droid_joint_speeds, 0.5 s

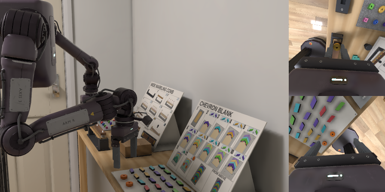R joints -10 5 -23 117 2 -105 56, 361 -105 112, 0 0 -100, -57 -82 0, 110. L joints 41 98 -82 87 -50 8 7, 269 607 98, 0 0 -100, 97 24 0, 24. Torso joints 844. Base. Camera 229 -1284 531, 16 97 -17, 99 -17 -1

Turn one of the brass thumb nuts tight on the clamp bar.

[0.00, 0.00, 0.00, 0.00, 0.00, 0.00, 0.00, 0.00, 0.02, 0.01, -0.03, 0.02, 0.01, -0.02, -2.22, 1.00, 0.000, 0.000, 0.000, 0.000]
